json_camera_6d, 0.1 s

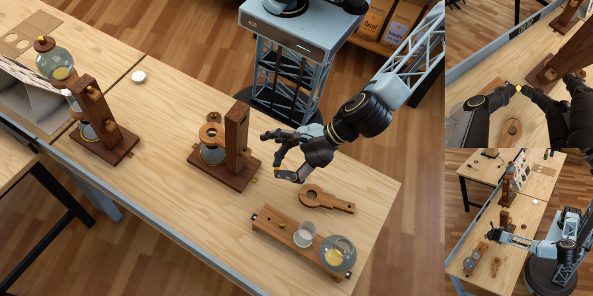R 162 54 988, -60 47 65, -15 -86 49, 9, tips 0 -18 176, 30 95 176, 0 14 178, -30 101 174. Camera 1116, -2 -52 -86
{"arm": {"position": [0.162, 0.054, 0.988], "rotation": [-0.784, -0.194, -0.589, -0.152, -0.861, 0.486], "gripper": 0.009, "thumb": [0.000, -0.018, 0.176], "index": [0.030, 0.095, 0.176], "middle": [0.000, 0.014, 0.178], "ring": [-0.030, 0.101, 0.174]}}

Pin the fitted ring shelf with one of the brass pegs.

{"arm": {"position": [0.149, 0.029, 1.000], "rotation": [-0.793, -0.358, -0.492, 0.099, -0.874, 0.476], "gripper": 0.000, "thumb": [0.000, -0.010, 0.173], "index": [0.030, 0.096, 0.176], "middle": [0.000, 0.003, 0.174], "ring": [-0.030, 0.101, 0.174]}}
